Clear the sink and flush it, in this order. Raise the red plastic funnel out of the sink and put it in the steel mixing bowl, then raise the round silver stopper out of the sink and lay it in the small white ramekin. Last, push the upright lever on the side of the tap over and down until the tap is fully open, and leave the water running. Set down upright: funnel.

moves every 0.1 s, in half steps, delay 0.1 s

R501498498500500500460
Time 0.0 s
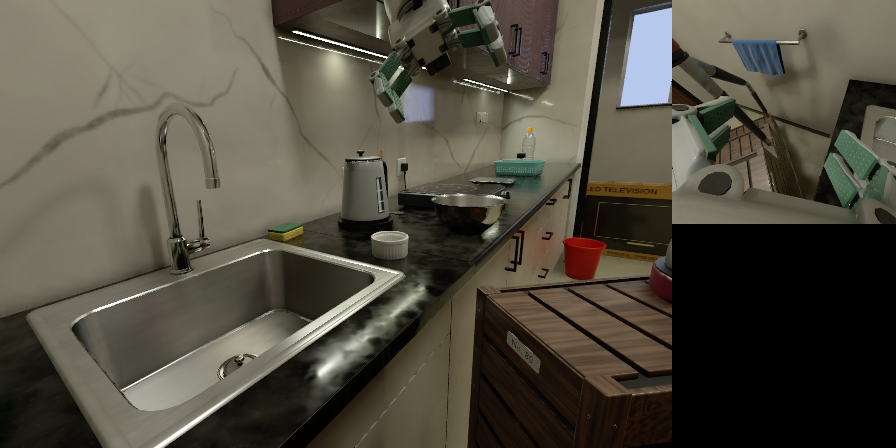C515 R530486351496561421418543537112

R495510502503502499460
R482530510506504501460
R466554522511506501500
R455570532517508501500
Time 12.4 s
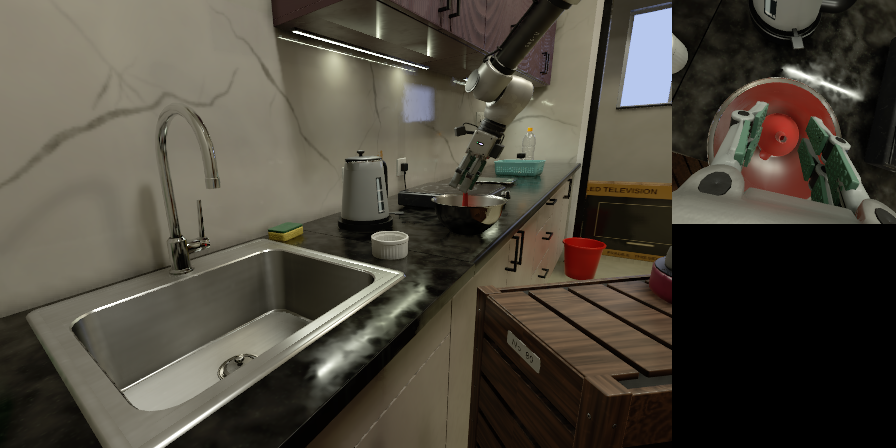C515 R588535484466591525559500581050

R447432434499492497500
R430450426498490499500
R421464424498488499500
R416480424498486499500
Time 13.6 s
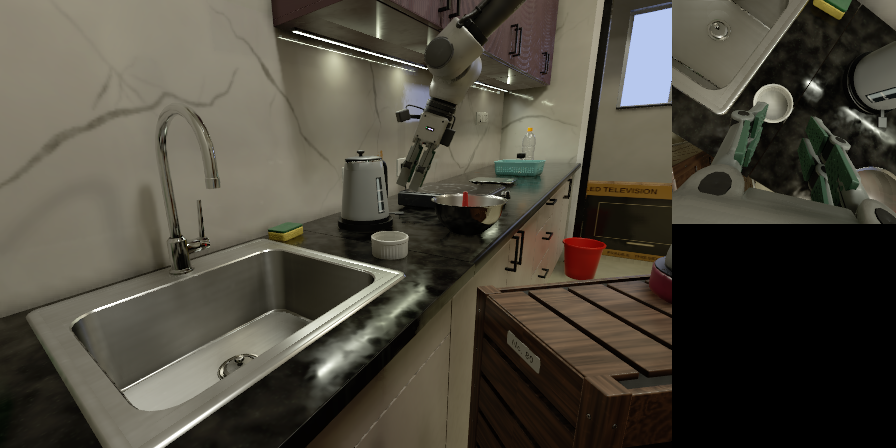C515 R540527440466593514535499593050

R415552441500482500500
R416554444500482500500
R418556445500484500500
R419558445498484499500
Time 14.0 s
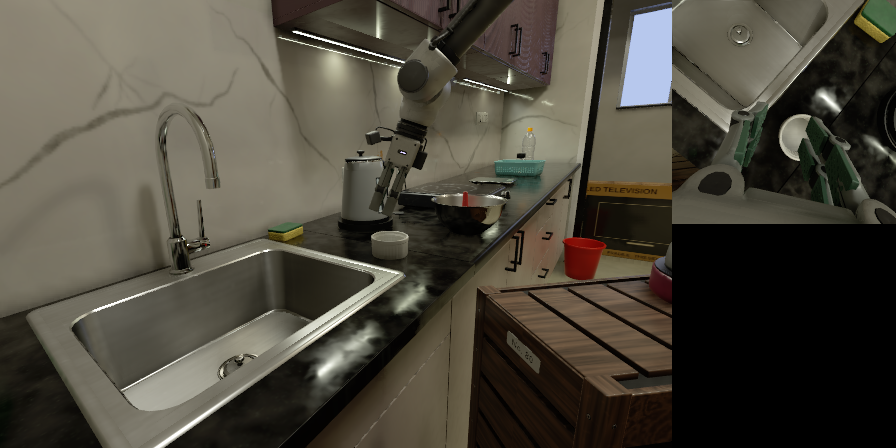C515 R522538428466593510524499597050

R419560445498482499500
R419562447500482500500
R419562447500484500500
R419562447498484499500
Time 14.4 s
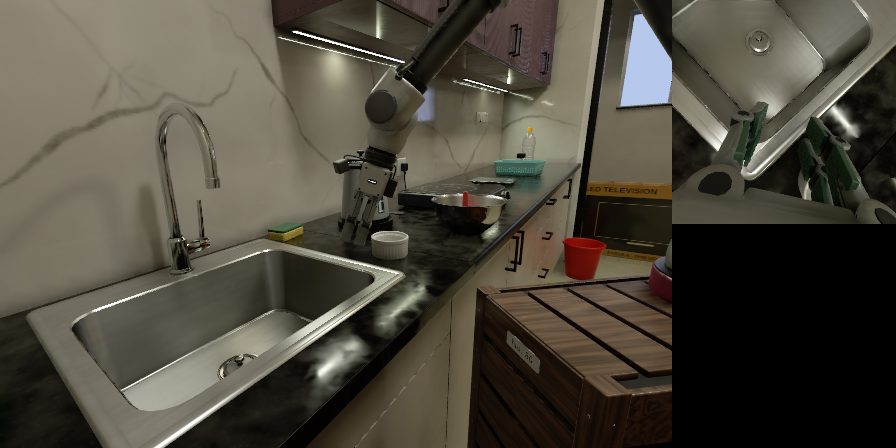C515 R505551417466594506512498599050

R418562449499484497500
R419564452499484497500
R420566454499484497500
R421568457499486497500
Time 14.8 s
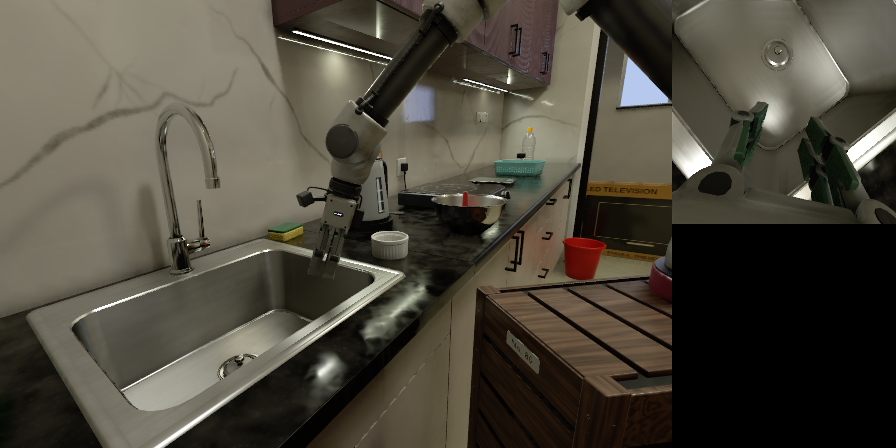C515 R488564407469595501501499600050

R420568459501486498500
R420572463499486497500
R420574468499486497500
R421578475499488497500
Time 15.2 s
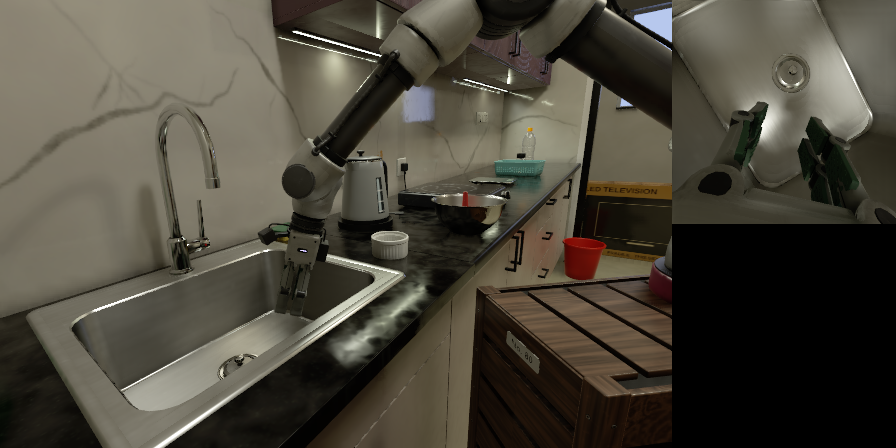C515 R471579398472596498491499600050

R425578481499490497500
R436570490499492497500
R451554497500494500500
R473530501
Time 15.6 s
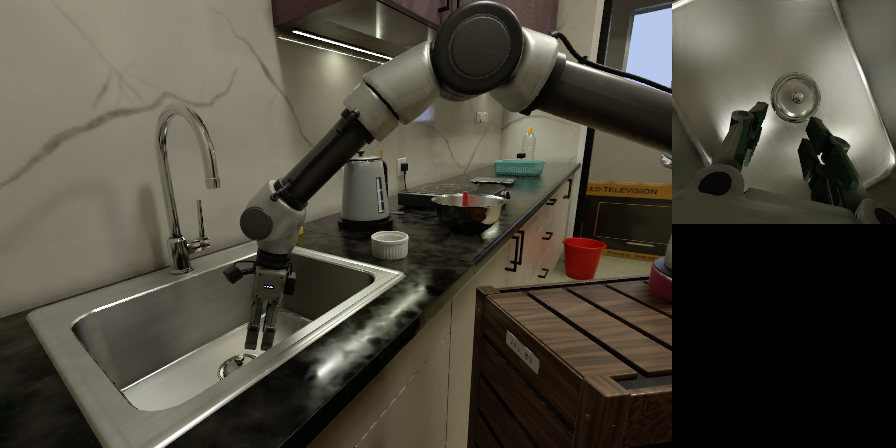C515 R457593395475597496484500599050

hold
hold
hold
hold
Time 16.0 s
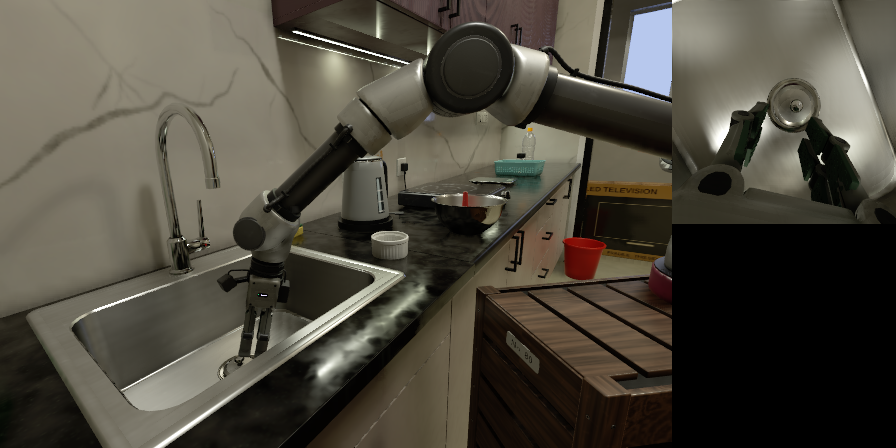C515 R454597395474597496483500599050

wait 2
R504498500
hold
R502496501
hold
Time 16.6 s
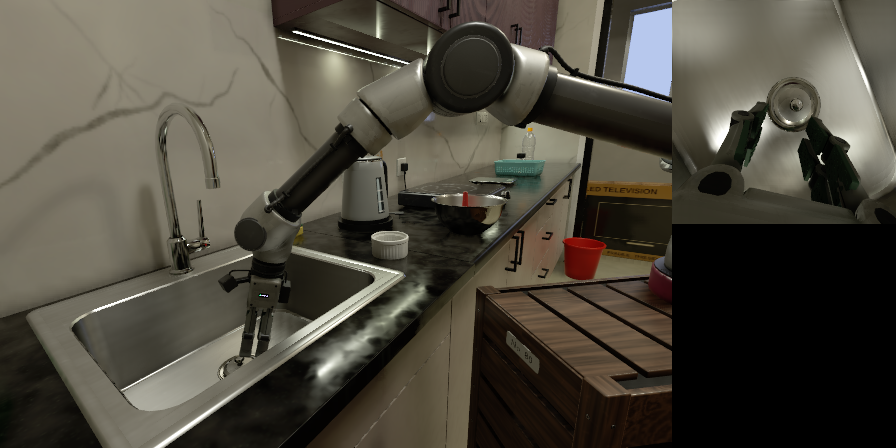C515 R454597395474597496483500599050

hold
R487504500
R472512503
R465522504
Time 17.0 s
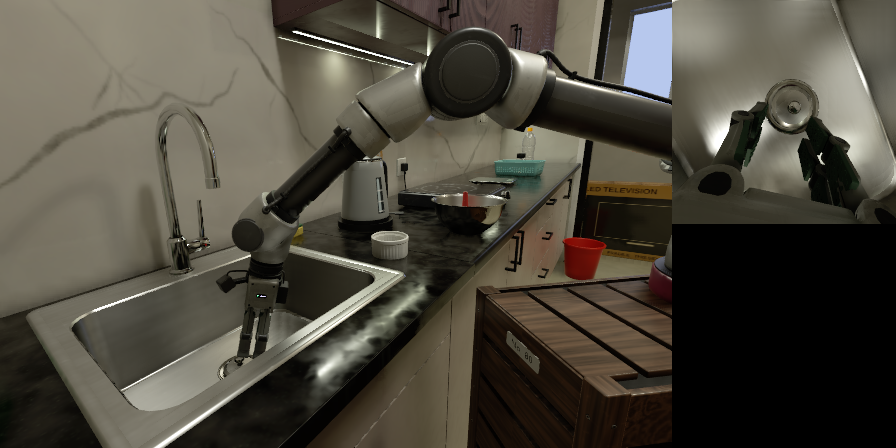C515 R452598396474597496483500599050

R467524505
R479524503500500500500
R490518502
R498508499
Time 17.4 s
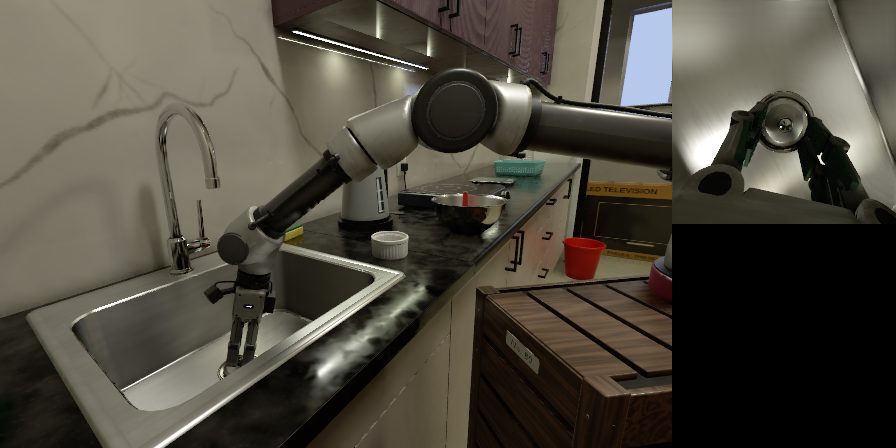C515 R446603397475597496483500599050

R501500498
R501496498
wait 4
R502494496
hold
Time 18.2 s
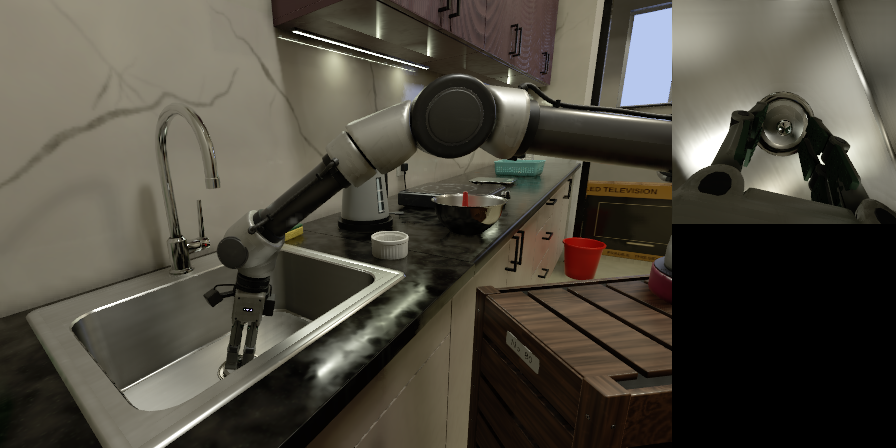C515 R446605397475597496483500599050

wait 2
R503496499500500500460
R503496499500500500460
R500496500500500500460
hold
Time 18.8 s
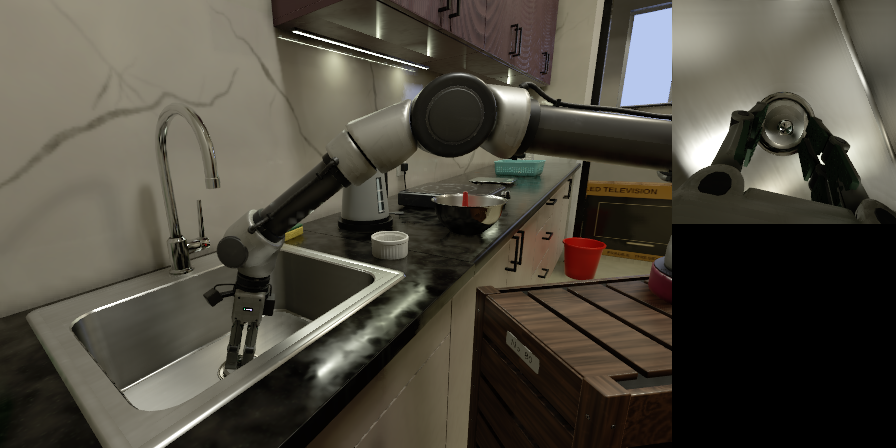C515 R446604396475597496483500599050

R503496499500500500460
R503496499500500500468
hold
hold
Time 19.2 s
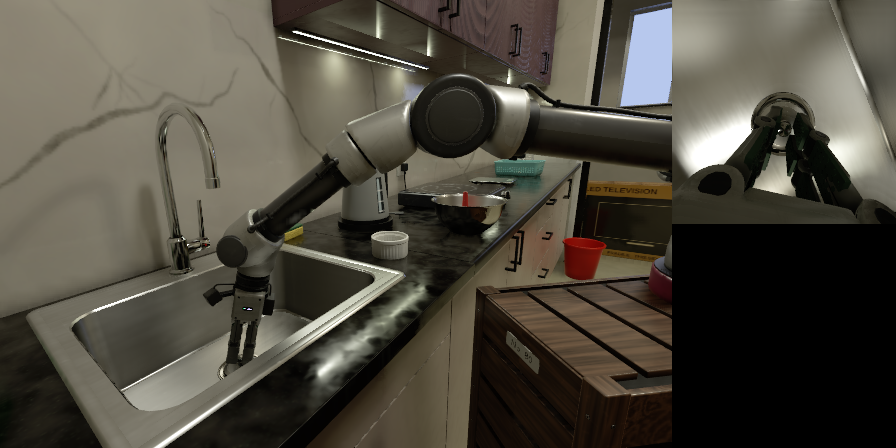C515 R446604396475597496483500599017

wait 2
R504470500
R510440502
R524408511
R540400518
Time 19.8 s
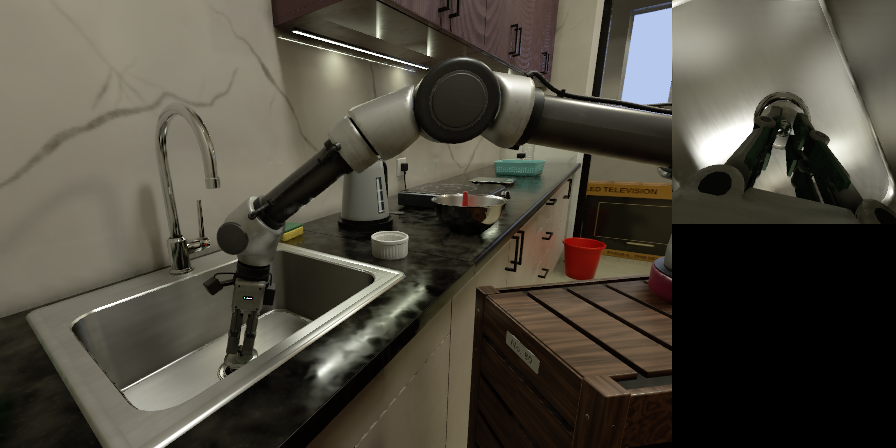C515 R447597397475597496483500599017

R554398527
R561404530
R570410534
R574416536
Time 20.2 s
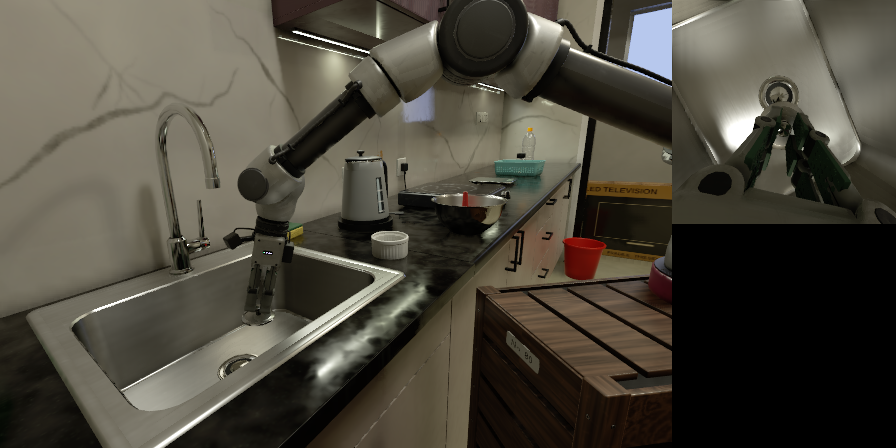C515 R458577403474596496483500599017

R579420539
R585426541
R586430542
R587436545
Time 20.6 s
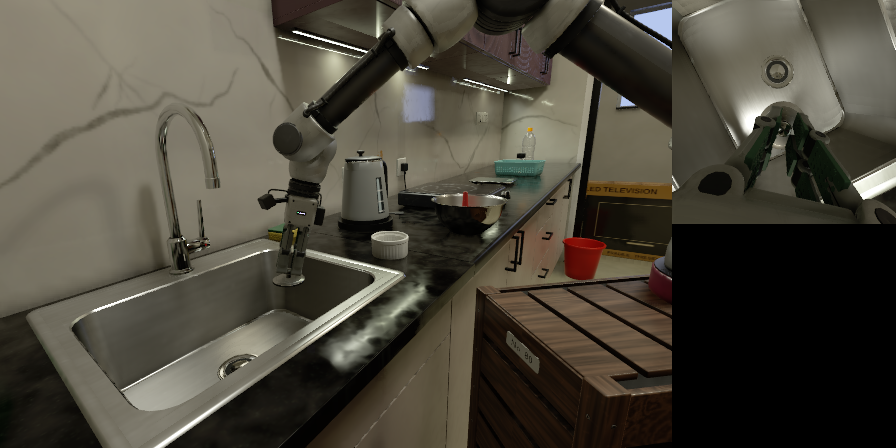C515 R474561412474596496483500599017

R591440546
R593444547
R596450549
R598456550
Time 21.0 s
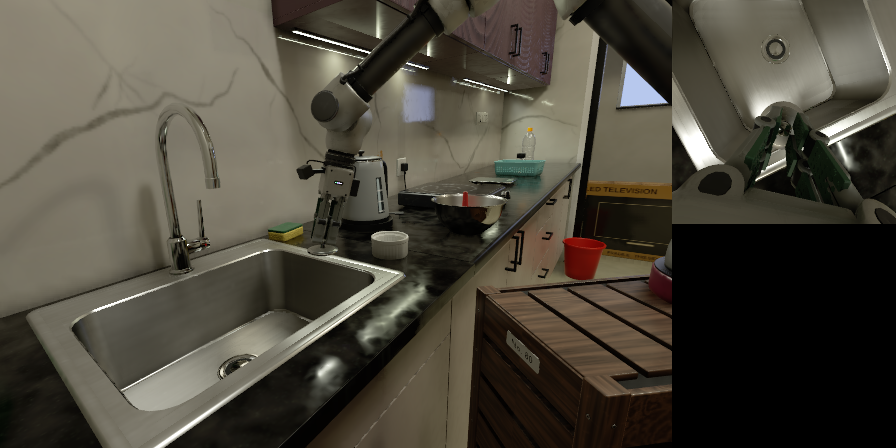C515 R493549422474596496483500599017

R600466550
R602474551501498498500
R604486552
R600496550
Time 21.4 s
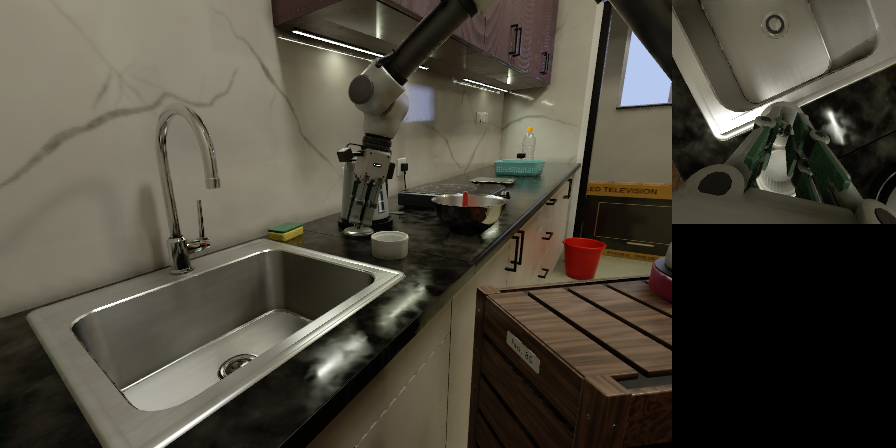C515 R513543433474596496482500598017

R586508542
R565516532
R536512517
hold
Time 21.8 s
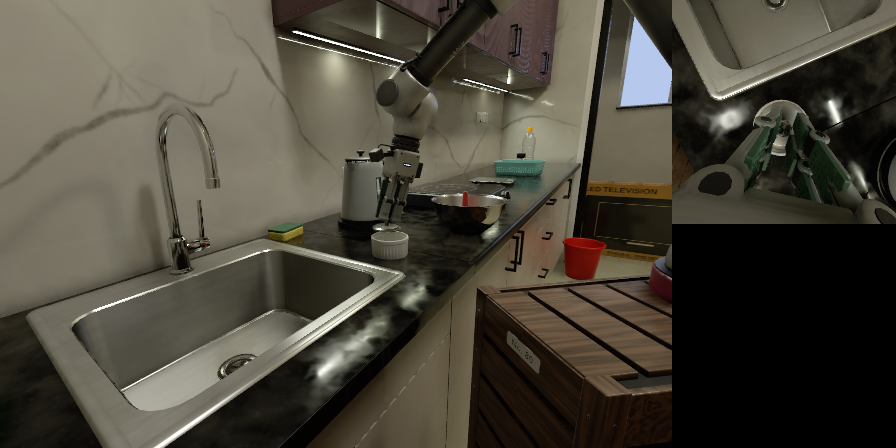C515 R528545441474597496482500598017

R503496499
hold
R503500499
R501514498
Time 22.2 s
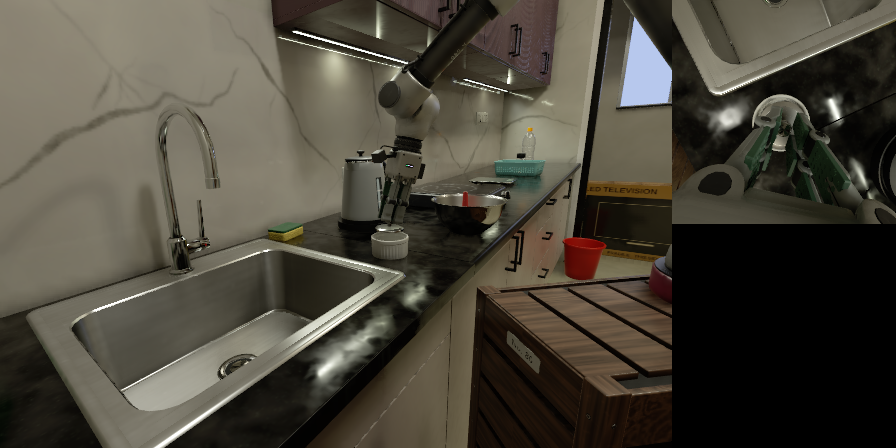C515 R530546442475597496482500598017

R502528496
R502534496
R503532497
R503530499
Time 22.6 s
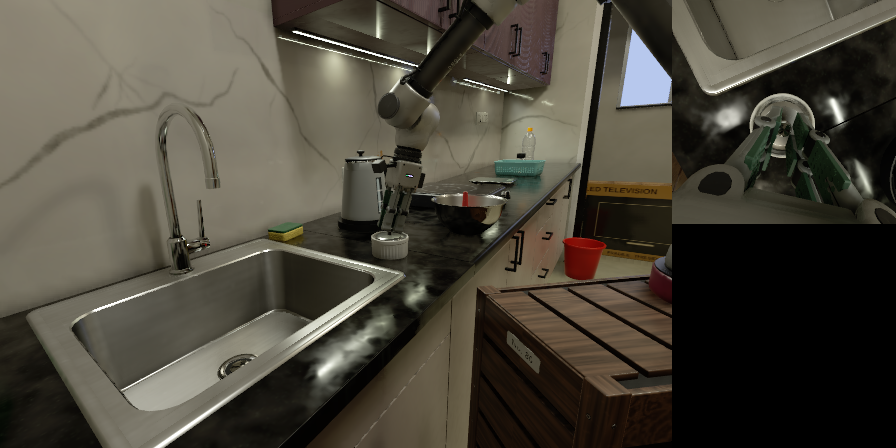C515 R530551442475597496482500598017

R501528498
R502528496
R503524497
R503514499
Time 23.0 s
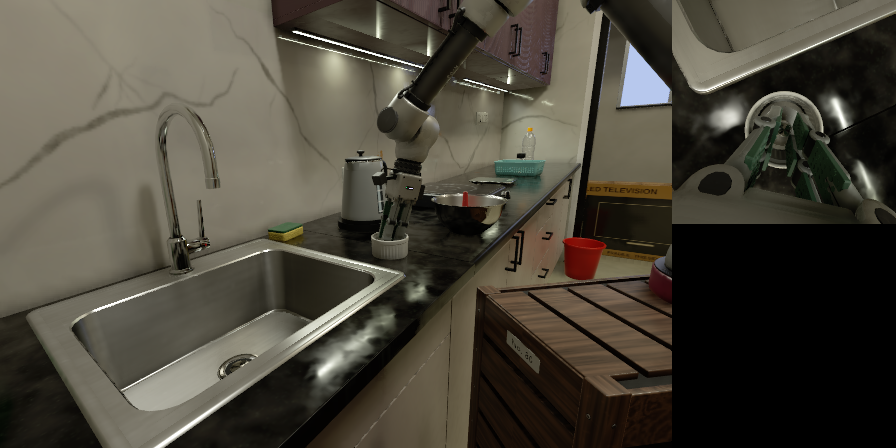C515 R530559442475597496482500598017

hold
hold
R503502499500500500510
R503502499500500500506
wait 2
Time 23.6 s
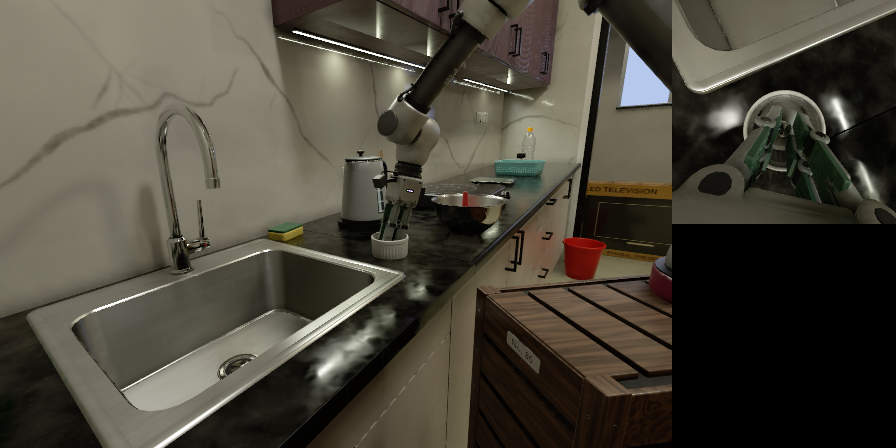C515 R530560442474597496483500598017

R501498498
hold
hold
hold
R501470498
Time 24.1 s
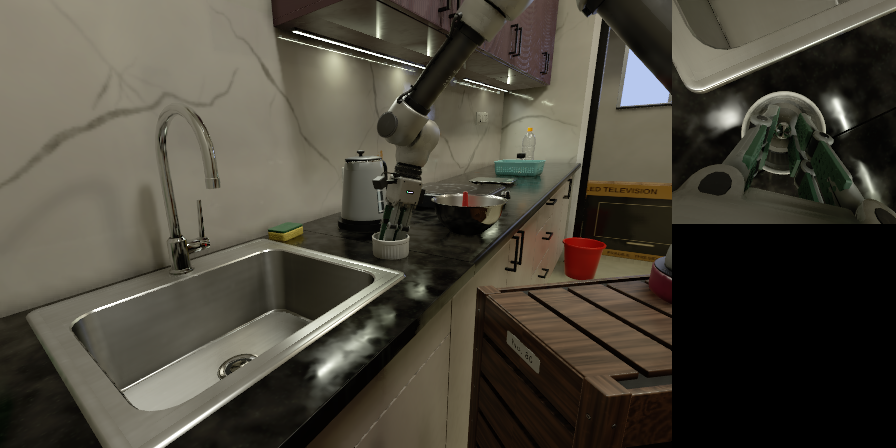C515 R530561442475597496483500598023

R500442500
R494424499503496503500
R484422501504492506477
R462418507506486511500
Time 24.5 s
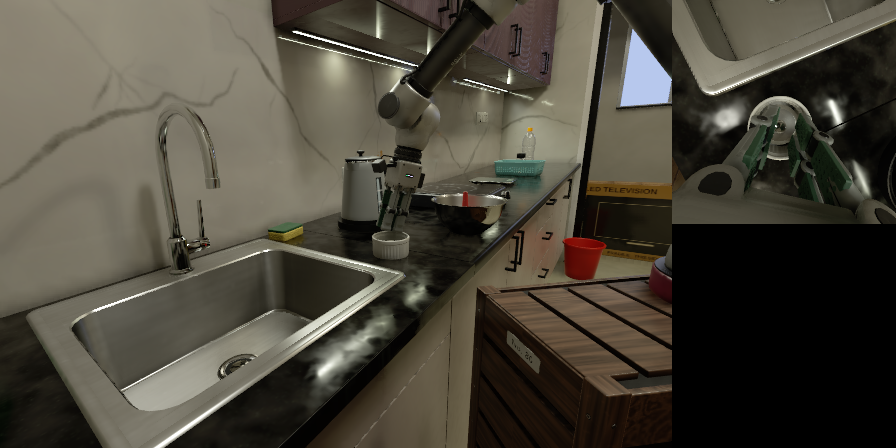C515 R529551442474596496482499598023

R440418512508482517500
R421424514511478518500
R409436516512478521500
R402450517512478521500
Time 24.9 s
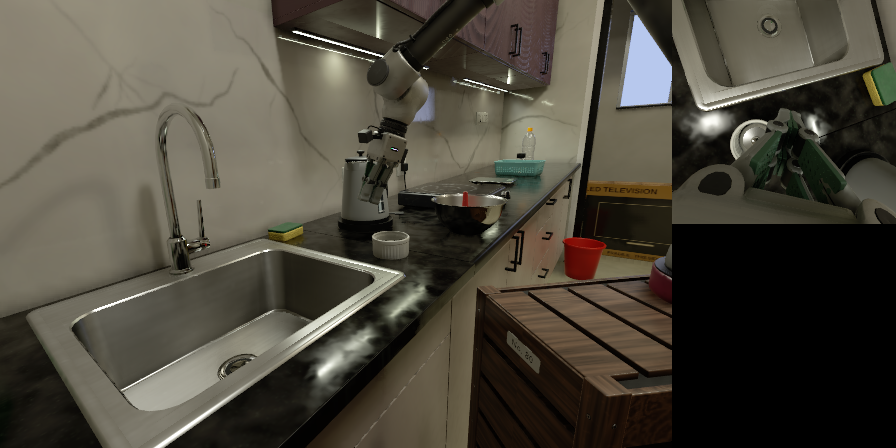C515 R515533445463593498468489594000

R399460519512478521500
R393468521515478520500
R392474523517478521500
R391480522517478521500
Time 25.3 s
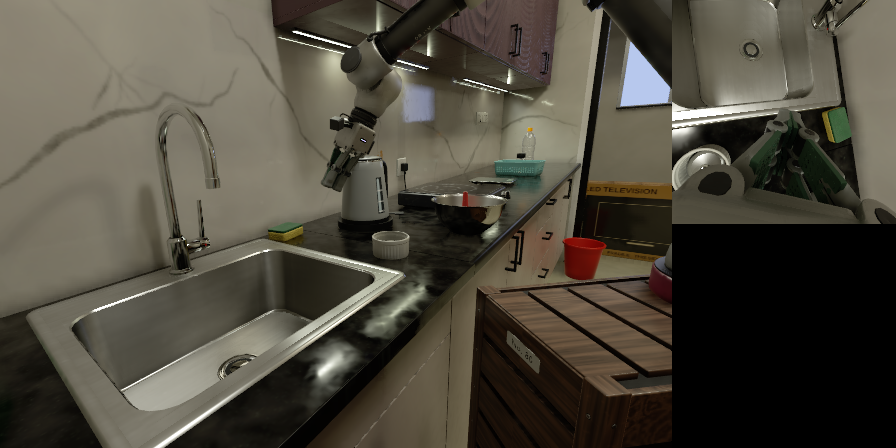C515 R496526448452588499457478588000

R392484523517480521500
R392488521517482521500
R391490518519482522500
R390492515519482522500
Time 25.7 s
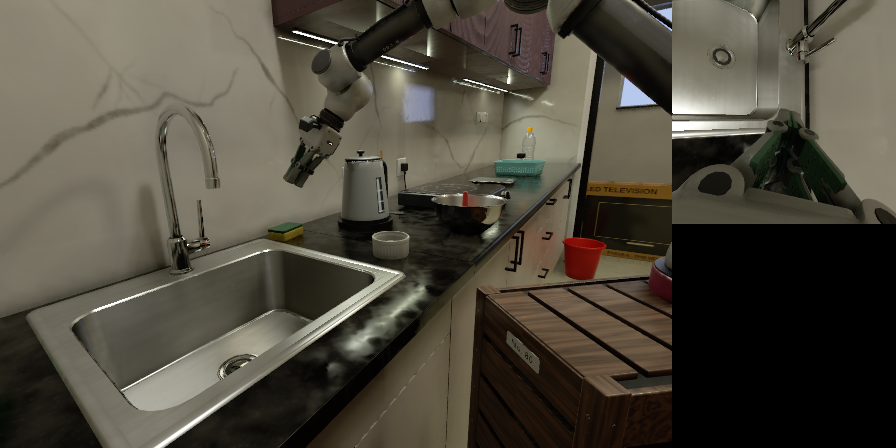C515 R473523453441581501449461577000

R390492513519482520500
R388496508519484520500
R387500501519484520500
R388504495519486520500
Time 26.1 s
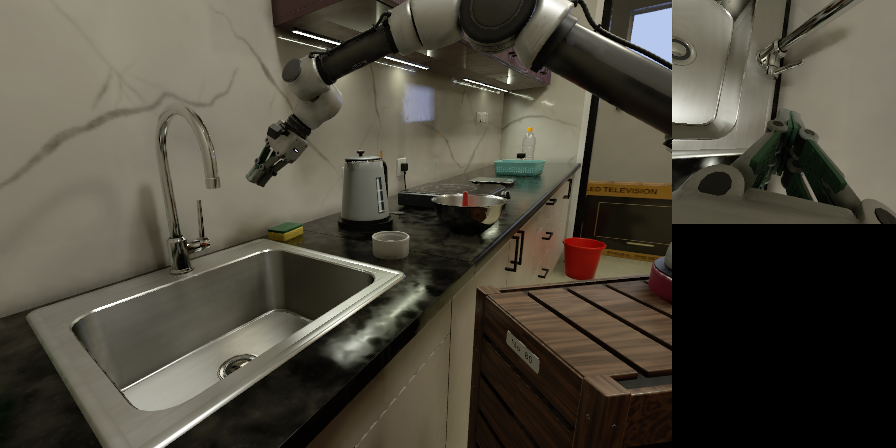C515 R446522455429571503446443562000

R390508489520486518500
R394516478520488518500
R401522472518490517500
R421522470516490514500
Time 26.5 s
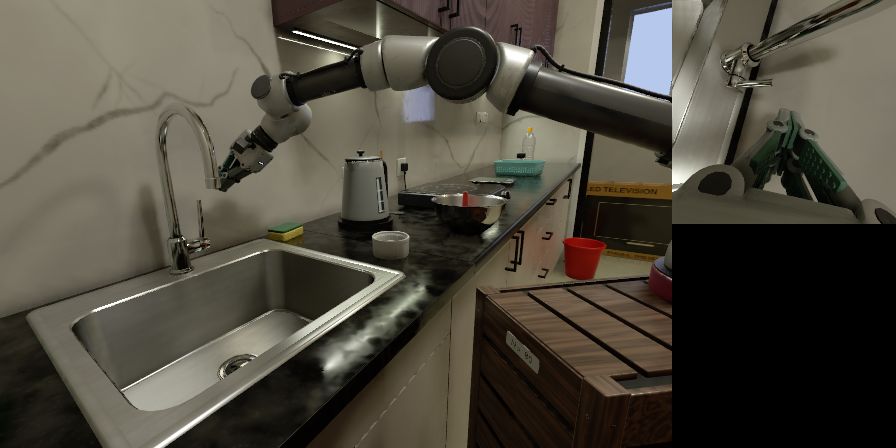C515 R423525452421562505448430548000

R445518475512492512500
R472508485
R492502494
hold
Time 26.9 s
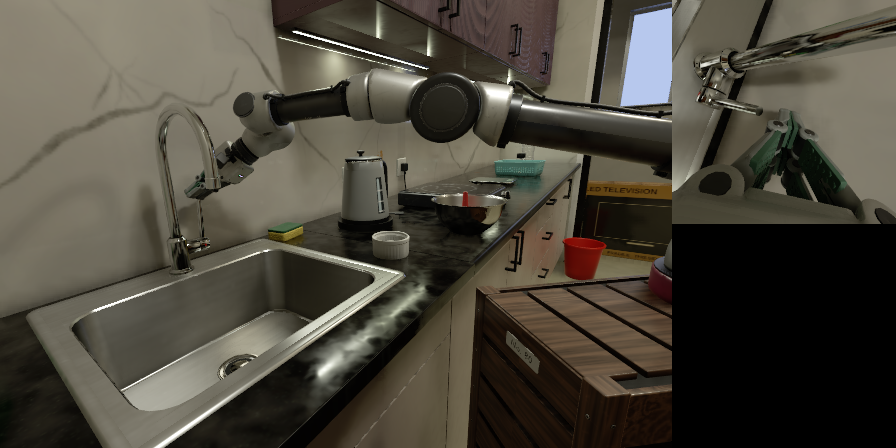C515 R413528448418556505450423541000

hold
R511506494502500501500
R523514489
R533510480
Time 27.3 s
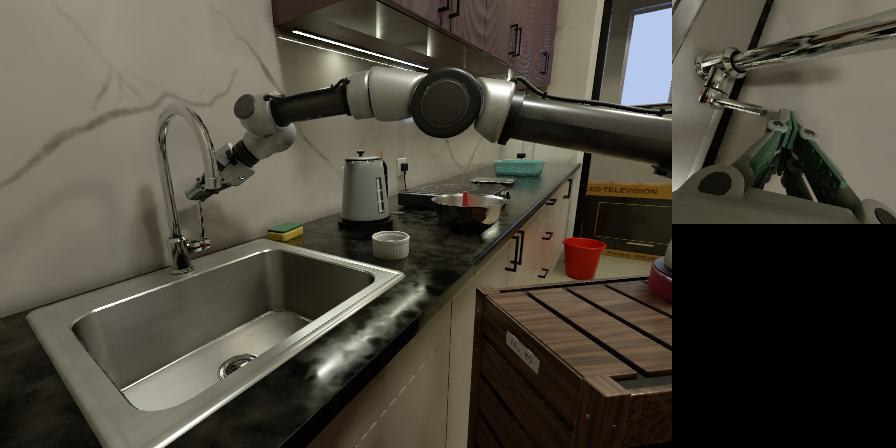C515 R414530448417556506451423540000

R537502473
R539506467
R539508467
R539514467
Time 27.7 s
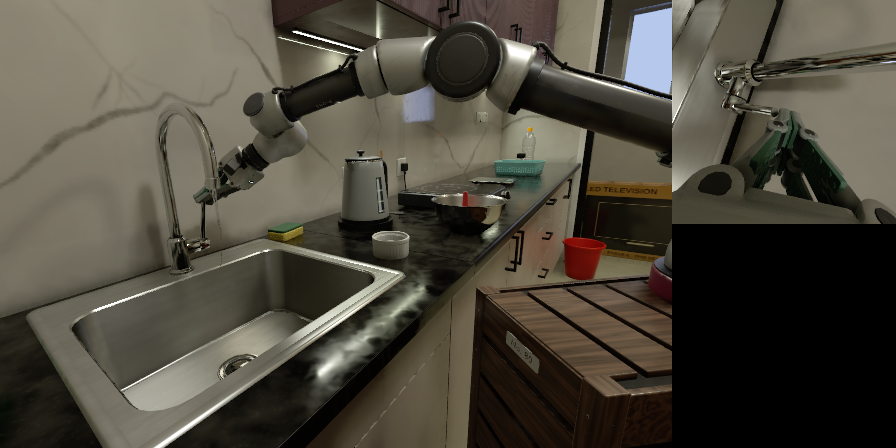C515 R421531443417555506452422540000

R537516468
R533520471
R530520474
R523520478
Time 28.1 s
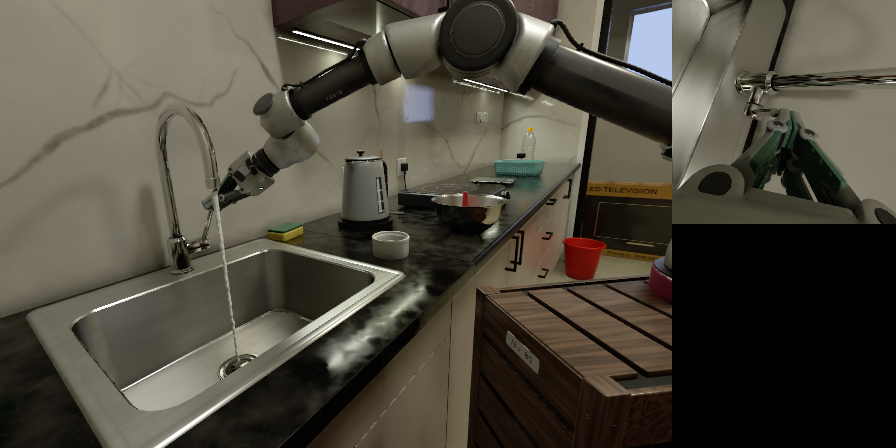C515 R427534438417555506452422540000

R518514484
R511510490
hold
hold
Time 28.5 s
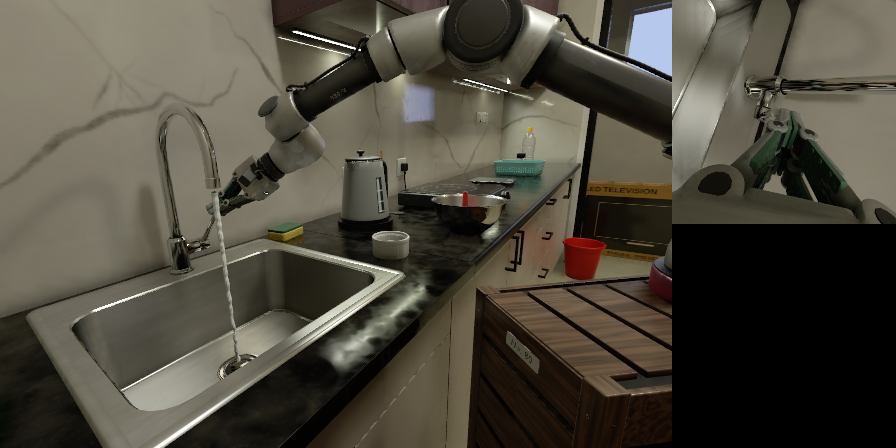C515 R430536436417555507452422541000

R506482507
R510456522
R534434540
R560426547500500500540
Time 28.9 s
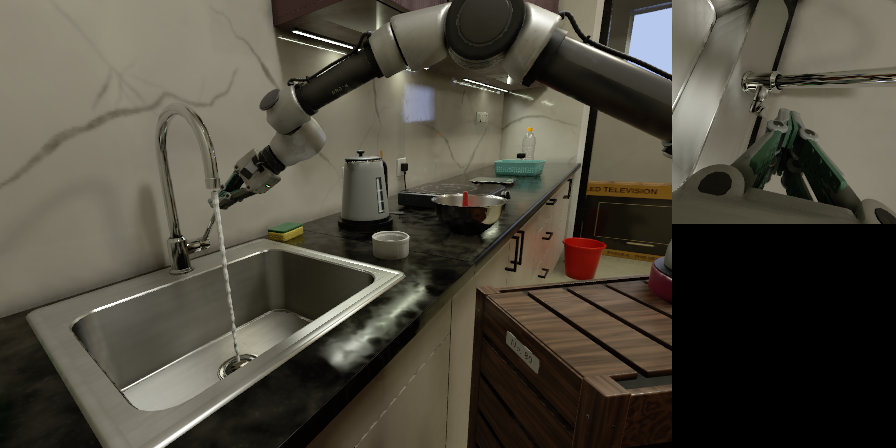C515 R431533438417556506451423541000

R583434549500500500540
R590448544500500500540
R579464534500500500540
R560476523500498500540
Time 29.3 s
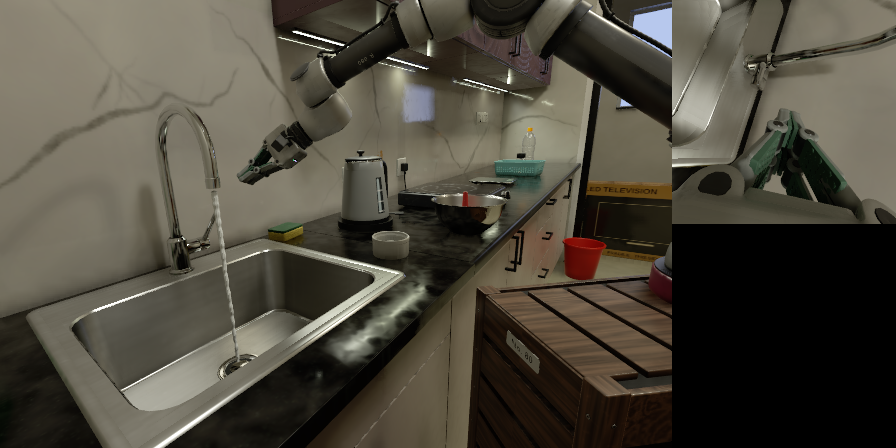C515 R448519449417555506452422541000

R534488511501498498540
R514494504499500497540
R502496496498500499540
R502496496500500500540
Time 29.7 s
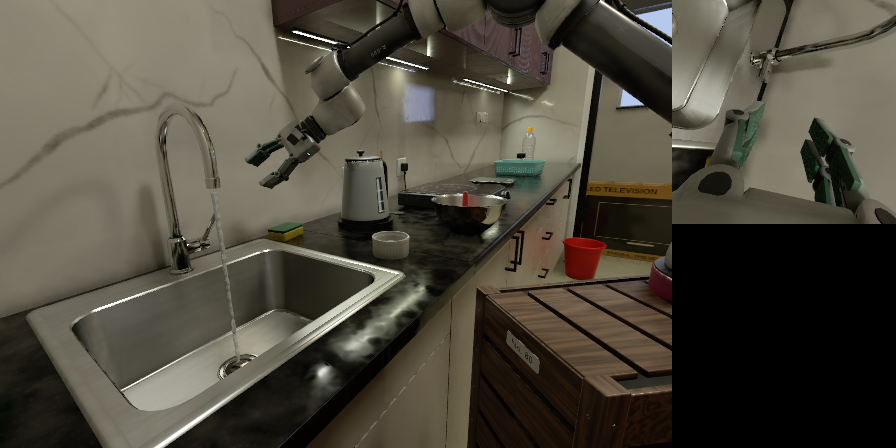C515 R454518452417556506451423541069

R503496499500500500530
hold
hold
hold
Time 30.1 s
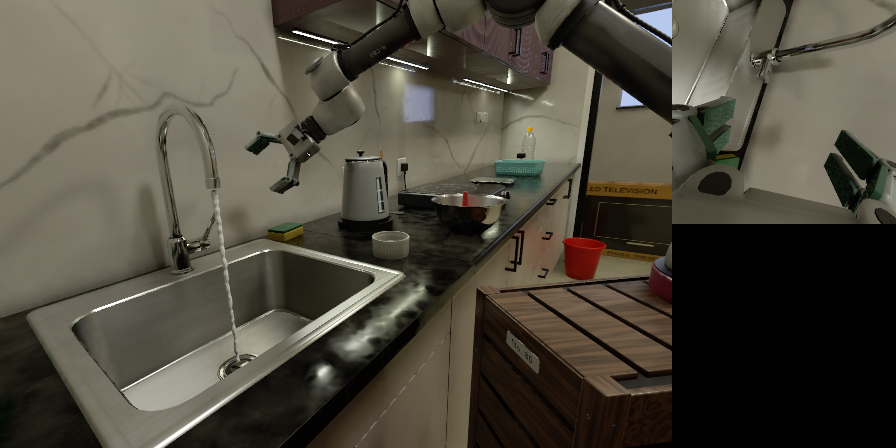C515 R454518452417556506451423541112

hold
hold
hold
hold
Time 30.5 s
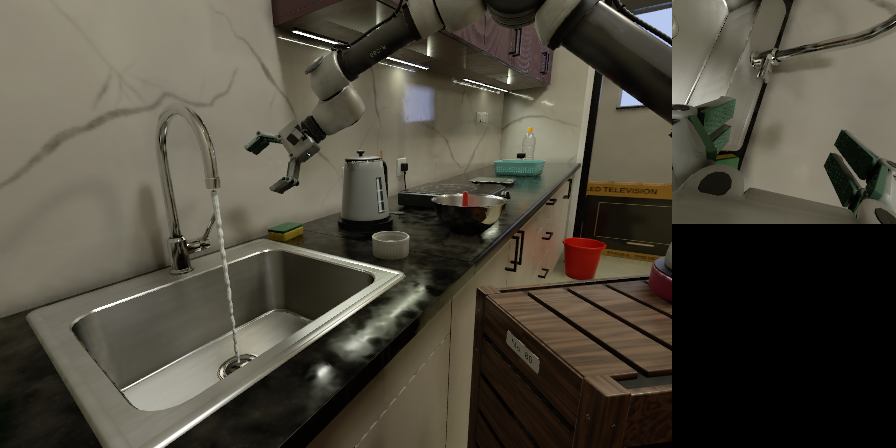C515 R454518452417556506451423541112

hold
hold
hold
hold
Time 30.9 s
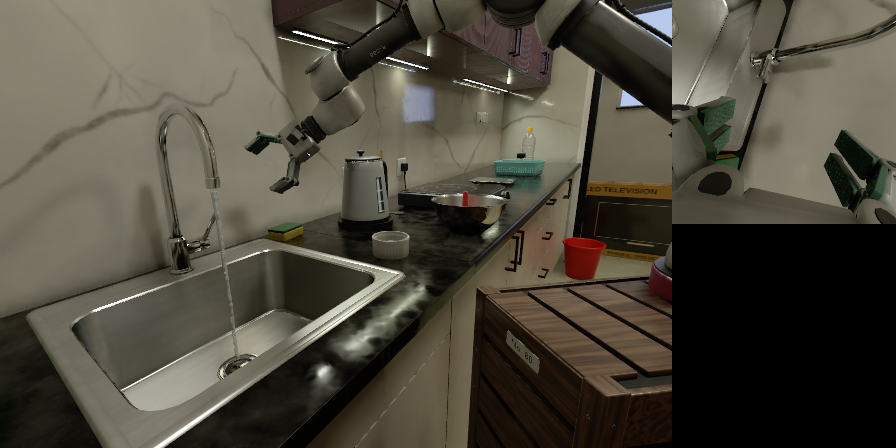C515 R454518452417556506451423541112

hold
hold
hold
hold
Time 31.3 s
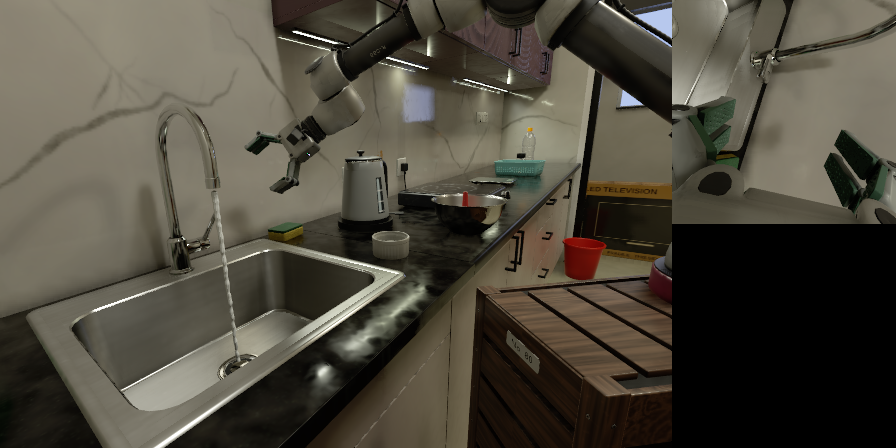C515 R454518452417556506451423541112

done
